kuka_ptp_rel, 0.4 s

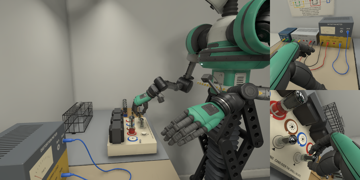R joints 7 20 -42 111 -23 -90 34, 402 -141 119, 0 -43 -90, 100 -1 0, 14, tips 16 30 125, 25 60 127, 7 58 125, -10 43 56, -22 42 51. L joints -47 19 12 140 3 -35 60, 340 279 201, 50 -32 -81, -78 -57 -25, 96, tips 15 12 123, 21 -106 124, 4 -106 125, -13 -107 122, -28 -104 102. Torso joints 462. Base. Camera 507 685 411, -9 -98 -18, -100 10 -1

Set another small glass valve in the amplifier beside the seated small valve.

R: PTP_REL {A1 0.29, A2 -1.20, A3 -0.35, A4 -1.16, A5 -1.61, A6 -1.33, A7 1.27}
R: GRIP(0.4)
L: PTP_REL {A1 0.01, A2 -0.03, A3 -0.04, A4 0.03, A5 -0.06, A6 -0.03, A7 -0.01}
